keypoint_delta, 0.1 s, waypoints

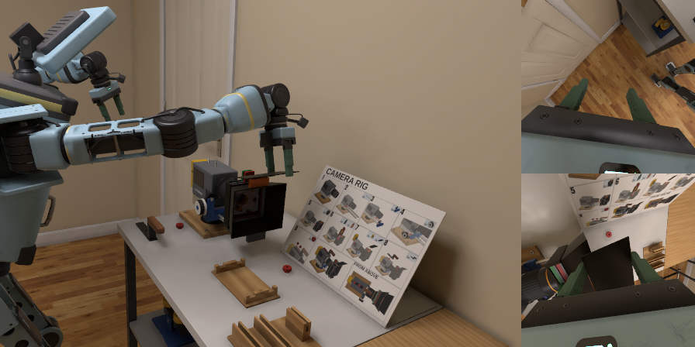R 75 343 1152, 15 96 -23, 52 -28 -81, 77. L -540 304 1645, 28 94 17, -35 27 -90, 70. Base. Camera 1474, 2 29 96, 100 -6 0

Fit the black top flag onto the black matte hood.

R501502499490503514506497490 L502500500496500500497501500 B500500500
